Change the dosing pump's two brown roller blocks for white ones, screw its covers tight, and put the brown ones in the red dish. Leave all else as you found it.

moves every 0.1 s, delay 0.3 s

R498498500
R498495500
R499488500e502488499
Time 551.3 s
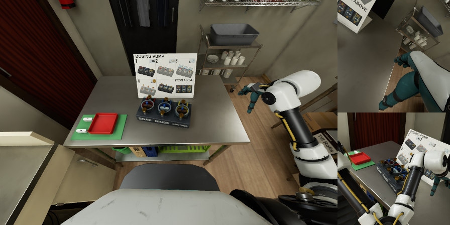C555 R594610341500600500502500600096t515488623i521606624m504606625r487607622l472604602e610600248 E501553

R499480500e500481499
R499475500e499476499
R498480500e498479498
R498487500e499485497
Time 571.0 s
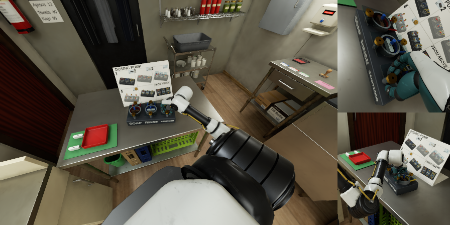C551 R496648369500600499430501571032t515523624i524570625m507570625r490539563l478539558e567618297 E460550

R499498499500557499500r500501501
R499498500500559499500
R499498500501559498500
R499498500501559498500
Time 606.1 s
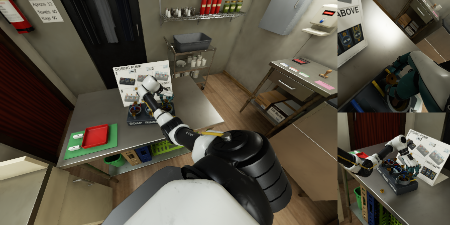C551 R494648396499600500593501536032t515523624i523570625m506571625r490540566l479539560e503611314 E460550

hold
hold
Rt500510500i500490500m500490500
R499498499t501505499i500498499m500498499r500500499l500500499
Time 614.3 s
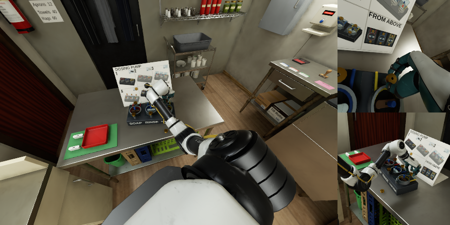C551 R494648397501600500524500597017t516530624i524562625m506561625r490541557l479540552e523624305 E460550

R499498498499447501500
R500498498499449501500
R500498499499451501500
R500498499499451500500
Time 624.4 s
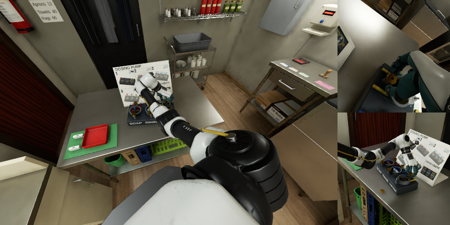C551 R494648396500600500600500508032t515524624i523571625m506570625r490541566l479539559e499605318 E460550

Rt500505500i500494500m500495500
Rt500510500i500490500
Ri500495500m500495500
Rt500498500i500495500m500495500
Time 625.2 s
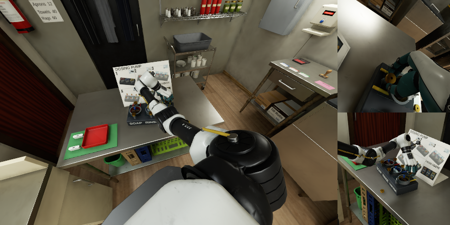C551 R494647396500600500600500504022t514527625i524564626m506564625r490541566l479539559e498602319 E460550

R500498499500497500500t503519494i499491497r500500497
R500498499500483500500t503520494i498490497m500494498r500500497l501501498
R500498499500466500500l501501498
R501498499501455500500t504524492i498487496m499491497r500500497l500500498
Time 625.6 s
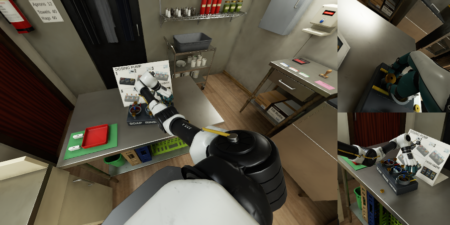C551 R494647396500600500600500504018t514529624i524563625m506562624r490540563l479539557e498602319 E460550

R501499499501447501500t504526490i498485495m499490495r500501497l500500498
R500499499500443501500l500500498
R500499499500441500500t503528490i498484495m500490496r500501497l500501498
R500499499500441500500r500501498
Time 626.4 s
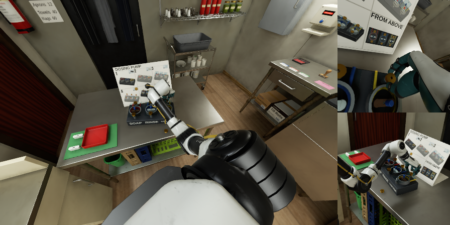C551 R494647396501600499519501598016t515531624i525563626m506561624r490542557l478540552e522624305 E460550

R498499498499447501500i496483494m500489495r500501499
R498499497499448501500
R499499497499450501500
R499499497499450501500
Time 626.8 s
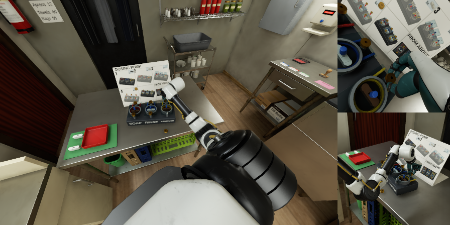C551 R494647396501600500443500582016t514531624i525563626m506562625r490542556l478541551e543620308 E460550

R500500497499452500500
R500500497499453500500
R500499496499457500500
R500499496499472500500
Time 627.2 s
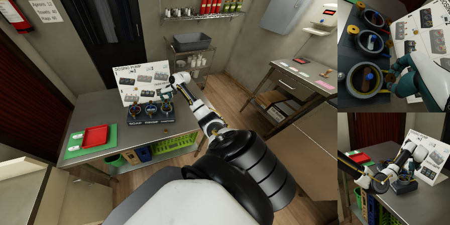C551 R494647396500600501403500525017t514531624i523563626m507562625r490543556l478541551e547611318 E460550

R500499496
R501499496499498500500
hold
hold
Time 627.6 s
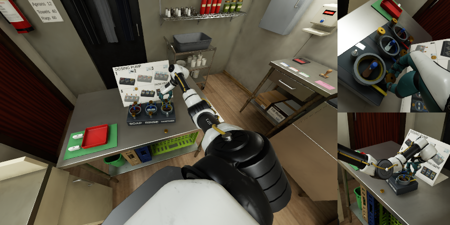C551 R494647396500600500403500476017t514530624i523563626m507561624r490543556l478541551e534602327 E460550

R500499496t504521493i499487496m499492497
R500499496500504499500t501507498i500496499m500497499
R501499496500518499500t500499500i500501500m500501500
R501499496499534499500t500497500i499504500m501503500
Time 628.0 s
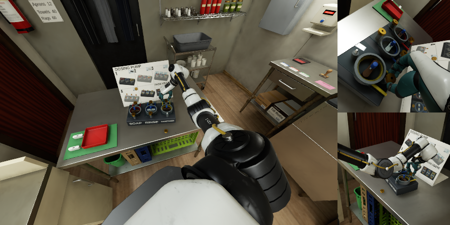C551 R494647396499600500403499476017t513530624i523563626m507562624r490543556l478541551e533601328 E460550

R501499496499545499500t501496500i499506500m500505500
R501499497500549500500t502494500i500508500m500508500r500498504l500500503
R500499498500549500500t502496500i501505500m500507500r500499504l500499503
R499499499500549500500i501502500m500506500r500498507l501498506
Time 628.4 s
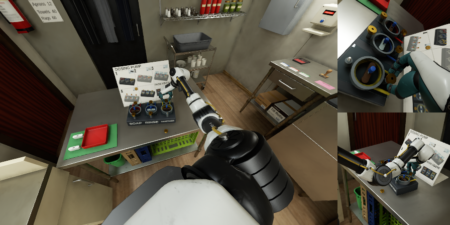C551 R494647396500600500400500506023t512527624i523565626m507565625r490543556l478541551e540606323 E460550

R498499500500549500500t501500500m500500501r500500504l500499504
R499499500501551500500m500498500r500500504l500500503
R499498499501551499500r500500502l500500502
R499498499501552499500r500500502
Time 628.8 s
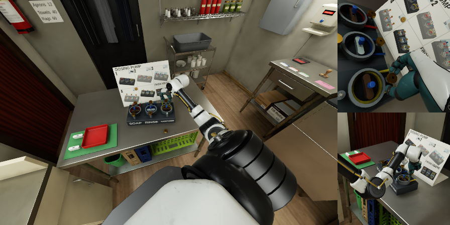C551 R494647396500600499427501569034t515523624i524571626m507573625r490541561l478540556e548615313 E460550

R499498499500552499500
R500498499500552499500r500499501l501500501
R499498499500552499500r500499501
R499498499500552499500
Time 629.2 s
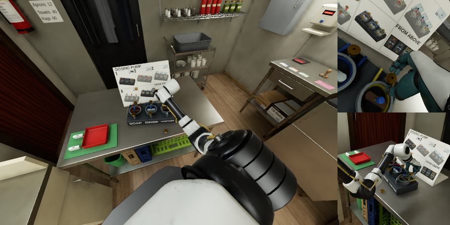C551 R494647396499600499491500600033t515523624i524571626m507571625r490541564l478540558e536623305 E460550

R499498498500541498500r500500501
R500497498501521498500l500499501
hold
hold
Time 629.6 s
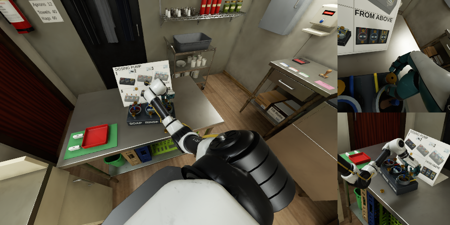C551 R494647396499600499558501581033t515523624i524571626m507571625r490540565l479540559e516622306 E460550

hold
R499498499t500510500i500493499m500490500
hold
Rt500505500i500494500m500495500
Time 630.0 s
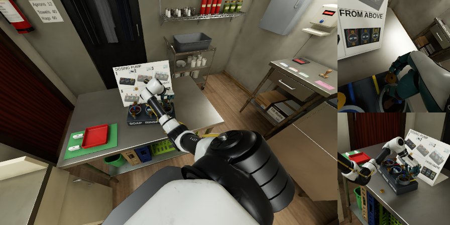C551 R494647396500600500567500574033t515523624i524571626m507571625r490540566l479539560e512620307 E460550

Rt500499500i500495500
Rt501507498i499498499m499496498
Rt502518495i499494498m499491497r500500498l500501498
Rt503523492i498492497m499489496r500500497l501500497
Rt502522493
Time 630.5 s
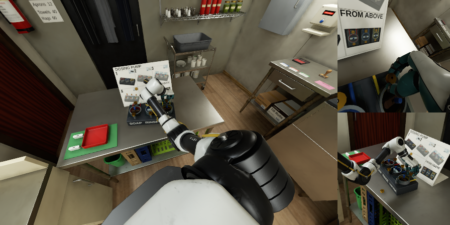C551 R494647396500600500567500574022t514527625i524564626m507565625r490540566l479539560e511620307 E460550

R501498499500490500500r500500497l501500497
R501498499500470500500r500500497
R501498499500455500500l500500497
R500498499500449501500t502523492i499490497m500490496r499500497l500500498
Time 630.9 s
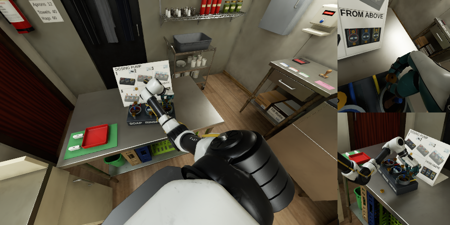C551 R494647396500600500566500575019t515530624i523564625m506563625r491540563l479539557e511620307 E460550

R500498499500448501500t501526490i499488496m500489495l500500498
R499498499500448501500t501528489i499487496m500488495r500501497l500501498
R499498499500449500500
R498498498500449501500r500501498l500501498
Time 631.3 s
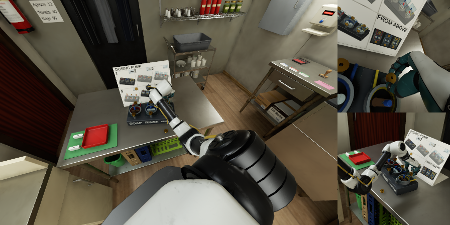C551 R494647396500600500510500599018t516530624i523564625m506562625r490540560l479539554e525624305 E460550

R498498498500449501500
R498498498499450501500
R499498497499451501500r500501499l500501499
R499498497499451501500
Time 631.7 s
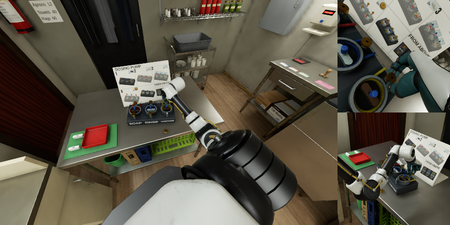C551 R494647396501600500441501581017t515531624i524564625m506562625r490541557l479540552e543620308 E460550

R499498497500451501500
R499498497500453501500r499501499
R499498496499457500500
R499497496499473500500
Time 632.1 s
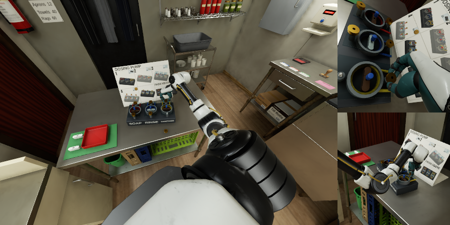C551 R494647396501600500403501525017t514531624i524564625m506563625r490542556l478541551e547611318 E460550

R499495496499489500500
R500494496
R500493496
hold
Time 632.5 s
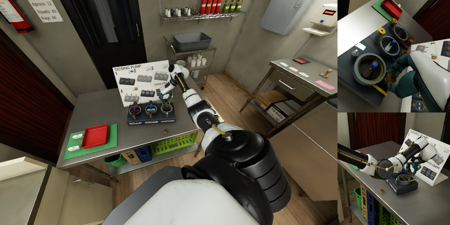C551 R494647396500600500403500476017t513531624i524564625m506562625r490543556l478541551e534601327 E460550

R500496497t506526490i498487495m499487494r500501500
hold
hold
R502486497500501499500
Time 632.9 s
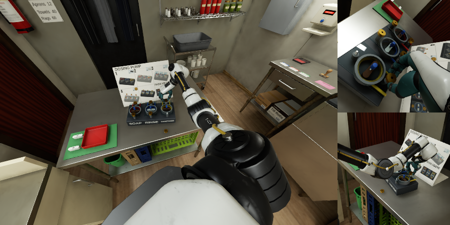C551 R494646396499600500403499475016t512531624i524564625m506562625r490543556l478541551e533601328 E460550

R506475496500504499500
R524477496501514499500
R541488495500524500500
R551498494500530500500
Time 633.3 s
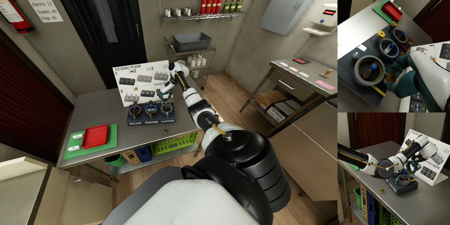C551 R494643396500600500403500476016t514531624i524564625m506562625r490543556l478541551e534601328 E460550

R550503493500532500500
R540516493500533500500
R530531495500535501500
R519542496500534501500
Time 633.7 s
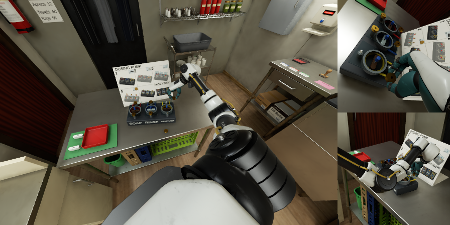C551 R510639394501600500400501510016t514531624i524564625m506561625r490543556l478541551e558601322 E460550

R513545497500531500500
R508542498500526500500i497486495m500489495
R505535499501520500500
R503527499501512499500
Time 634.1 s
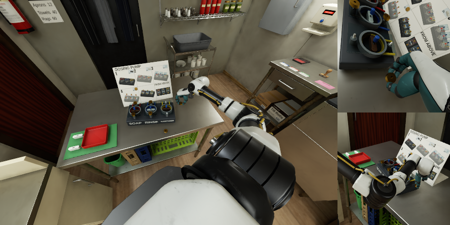C551 R522653393500600499416500555016t514531624i524564625m506561625r490543556l478541551e579595312 E460550

R501519499500506499500
R500512500
R499508500
R499504499
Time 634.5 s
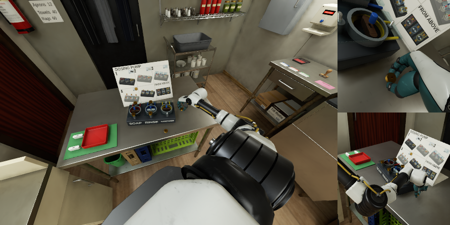C551 R525667393500600500432500573016t515531624i523564625m506561625r490543556l478541551e577606304 E460550

hold
hold
hold
hold
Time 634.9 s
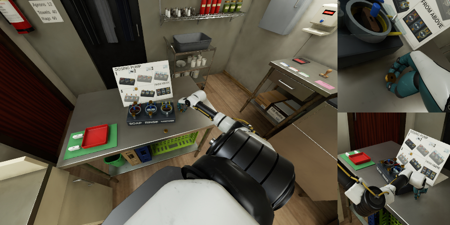C551 R524670393500600499433500574016t515531624i523564625m506561625r490543556l478541551e574609303 E460550

R499499500
hold
hold
hold
Rt501517495i499491498m500494498
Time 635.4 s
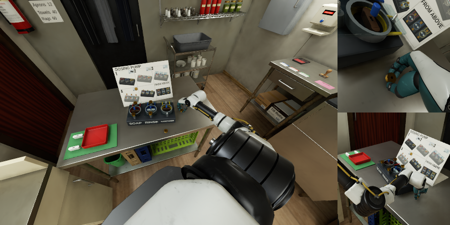C551 R524670393500600499433500574016t515531624i523564625m506561625r490543556l478541551e574609303 E460550

Rt500503500i500498500m500499500
Rt500498500i500502500m500502500
R499497500500501500500t500497500i500504500m500504500
R499488499500502500500t500492500i500508500m500508500r500499501l500499501
R498476499501504500500t500491499i500509500m500510500r500500503
R495463498501513500500t501494500i500504500m500507500r500499505l500499504
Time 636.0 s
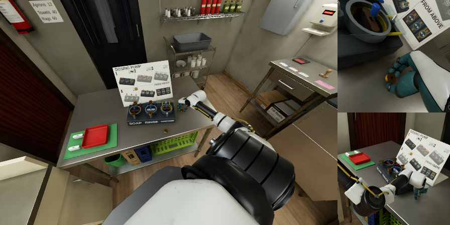C551 R524670393500600499433500574020t514529625i523566625m506563625r490543556l478541551e573609304 E460550

R492455496500522500500m500503500r500497505l501499504
R489450495500528500500r500498506l501499506
R486450495500531500500r500500503
R478459493500532499500r500501503l501500504
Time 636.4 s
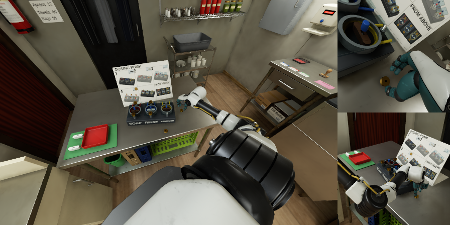C551 R523659392500600500443500582037t515521624i523574625m506573625r490542560l478540553e578605304 E460550

R469470490499533500500r500500502l500500502
R461482487499532500500
R457491486499528500500
R459498486499523499500
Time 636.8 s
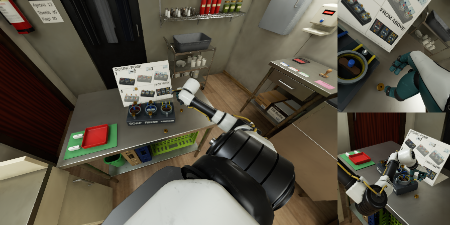C551 R516641390500600501483499599037t515521624i523573625m506572625r490541564l479539559e575607305 E460550

R467500488499518499500
R475500490499514499500
R482499493500511499500
R489499495500506500500
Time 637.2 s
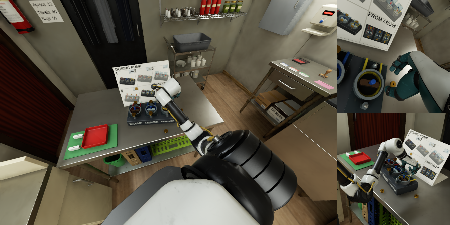C551 R502638385499600500521500598037t515521624i523573625m506572625r490541566l478539559e540626301 E460550

R495499497500502500500
hold
R499498498
Rt500502500
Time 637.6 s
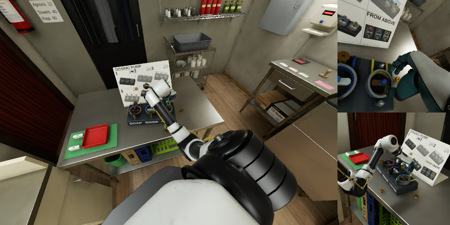C551 R496638383500600500534500594037t515521624i523573625m506572625r490541566l478539559e524627299 E460550

R499504498t500505500i500496500m500496500
R499512499t500505500
R499517498500501500500t500504500i500496500m500496500
R499516499t500503499i500499500m500499500
R499513499t501512497i500495499m500495499r500500498l501500499
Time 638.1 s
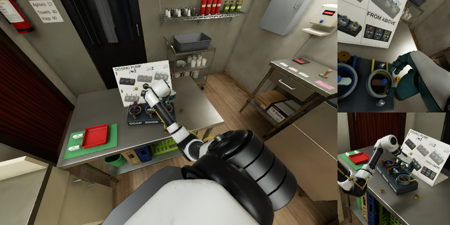C551 R495639383500600500534500594034t515522624i523572625m506572625r490541566l478539559e523628298 E460550

R499509499t500505499i500498500m500498500r500499500l501500500
R500505498t501514497i499493499m500493498r500500498l501500498
Rt499494502i500501501m500501501r500500501l500500501
Rr500500501
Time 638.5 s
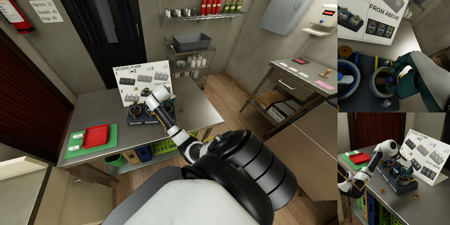C551 R495646383500600500535500594024t516529624i523568625m506568625r490541565l478539559e523629296 E460550

Rt499489502
Rt500498500i501499500m500499500
Rt500506500i500494500m500495500
Rt500506500i500494500
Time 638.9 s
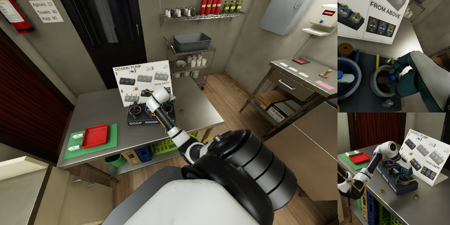C551 R495648383500600500535500594019t515531624i523565625m506565625r490540565l479539559e524629295 E460550

Rt500505500i500494500m500495500
Rt500504500i500494500m500495500
Rt500504500i500494500m500495500
Rt500504500i500494500m500495500
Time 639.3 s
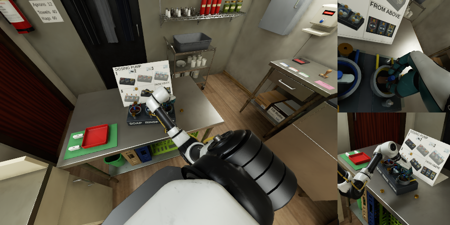C551 R495648383500600500535500594015t515532624i524562626m506562625r490540566l479539560e524629295 E460550

Rt500501500i500498499m500495500
Rt500503499i499497499m500499499
Rt501508497i499496498m500498498r500500499l500500499
Rt501510497m500498498r500500497l501500497
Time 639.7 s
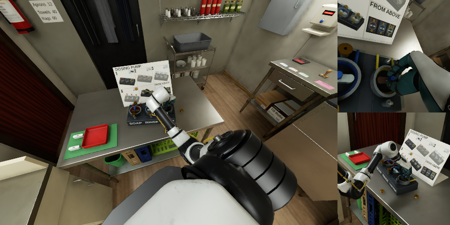C551 R495648383500600500535500594007t515535625i524556626m506557626r490540566l479539560e524629295 E460550

R499495499i499495498m500497498
R499489499m500496499r500500497
R499483499m500496498r500500497l501500498
R500481499l500500498
R500482499r500500497l500500498
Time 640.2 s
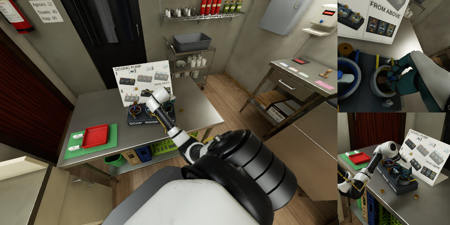C551 R495648383500600500535500594005t515536624i524555626m506557625r490540563l479539557e524629295 E460550

R500484499t501510497i499494498m500495498r500500497l500500498
R500488499t501511497l500501498
Rt501511496r500501498l500501498
Rr500501498l500501498
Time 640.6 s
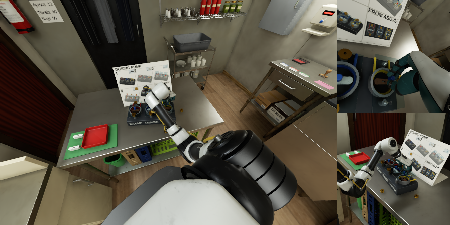C551 R495641383500600500535500594005t515536624i524555625m506556625r490540561l479539555e523628297 E460550

hold
hold
R508498504500496500500m499494497r500501499l500501499
R521497512500491500500
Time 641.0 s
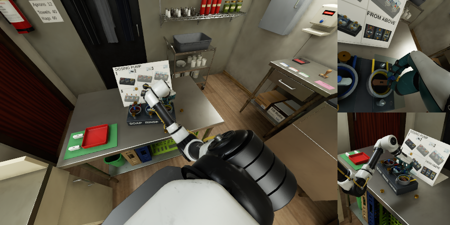C551 R495639383500600500535500594004t515537624i524555626m507557625r490541558l478540552e522628298 E460550

R536496520500487500500
R544496526500483500500r499502499
R548498528501481500500
R548500528501480500500
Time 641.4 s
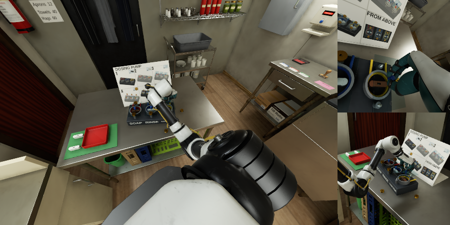C551 R499639386500600500529500596004t515537624i524555626m506556625r490541556l478541551e529627301 E460550

R545508525500480501500
R540520523500479501500
R534533520500480501500
R528541517501481500500
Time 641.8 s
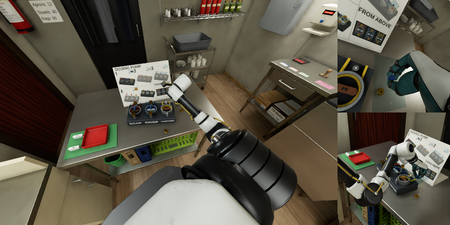C551 R517639397501600500504500600004t515537624i524555626m506556625r490543556l478542551e559615308 E460550

R522542514501483500500
R518538510501486500500
R512529506501490500500
R506522503501494500500
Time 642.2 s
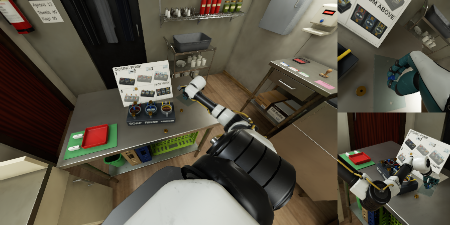C551 R532651406500600499475501597004t515537624i524555626m506556625r490543556l478542551e572605309 E460550

R501516500
R499510499
R499504498i498493498m500495498
hold
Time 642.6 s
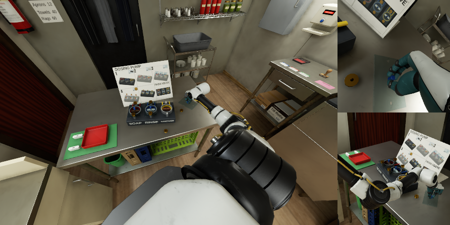C551 R538665409500600500460501592004t515537624i524555626m506556625r490543556l478542551e568607310 E460550

R500499499
hold
hold
Rt501505499i499497499m500498499
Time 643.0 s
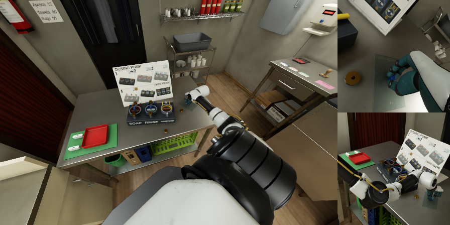C551 R538668409500600500460500592004t515537624i524555626m506556625r490543556l478542551e567609310 E460550

Rt500499500i500501500m500501500
Rt500498500i500503500m500503500
Rt500496500i500505500m500505500
R499492498t500492500i501511500m500509500r500498502l500499502
R498481497501501501500t500493500i500510499r500499504l500499503
R491469493502503501500t500497500i499506499m500504500r500498507l501497504
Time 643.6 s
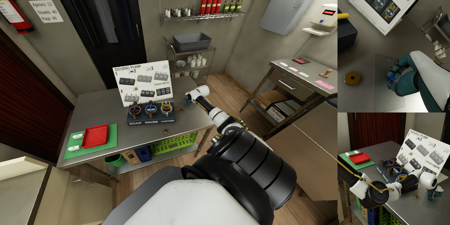C551 R538668409500600500460500592008t515534624i524557626m506558625r490543556l478542551e567609310 E460550

R480463486502505501500i499501500l501499505
R472460481502507500500r500500504
R468459480502508500500r500500502l500500503
R466461479502508501500r500500502
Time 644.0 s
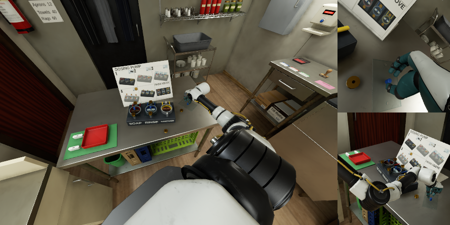C551 R535660408499600502463498593023t515528624i524566625m506566625r490541561l478539555e571606309 E460550

R464464478501508501500r500500502l500500502
R461472475501508501500r500500502
R457482473501508501500l501500501
R455492473502508500500r500499501
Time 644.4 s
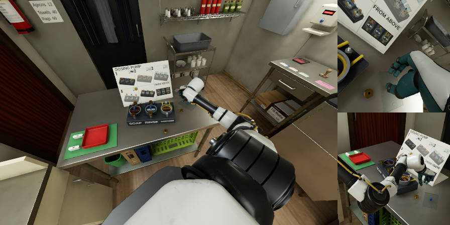C551 R523644400499600505473495596022t515529624i524566626m506565625r490541564l478539558e575604307 E460550

R457497475502507500500
R463499478501506500500
R472501482500505499500
R481504488
